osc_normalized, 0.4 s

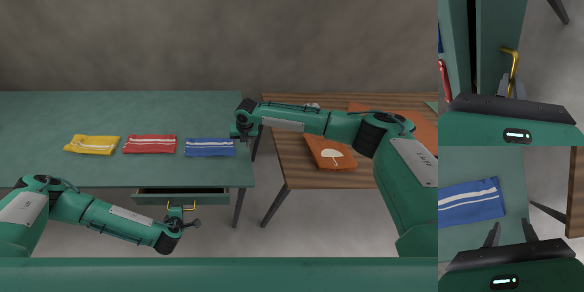R 649 -102 894, 10 -1 -100, -1 -100 1, 47. L 415 165 722, 71 -1 -70, -70 0 -71, 12. Base. Head 0 50. Camera 131 0 1504, 64 0 -77, 0 -100 0

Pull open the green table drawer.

[0.000, 0.000, 0.000, 0.000, 0.000, 0.000, 0.14, -0.202, -0.001, -0.005, -0.004, 0.040, -0.003, 1.00, 0.000, 0.000, 0.000, 0.000, 0.000]
